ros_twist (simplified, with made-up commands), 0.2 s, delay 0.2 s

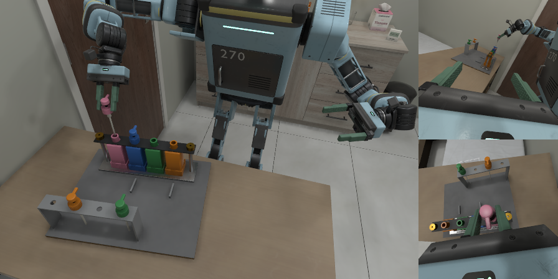R 503 -342 1068, 64 14 -75, 22 -98 0, 31. L 331 323 1052, 38 -92 -7, -92 -39 8, 110. Base. Camera 1041 139 1560, -70 -20 -69, -30 95 3

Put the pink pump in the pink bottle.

right_twist: {linear: {x: 0.002, y: -0.002, z: -0.157}, angular: {x: 0.00, y: 0.00, z: 0.00}}
right_gripper: {position: 0.019}
left_twist: {linear: {x: 0.000, y: 0.000, z: 0.000}, angular: {x: 0.00, y: 0.00, z: 0.00}}
left_gripper: {position: 0.110}
cmd_vel: {linear: {x: 0.000, y: 0.000}, angular: {z: 0.00}}
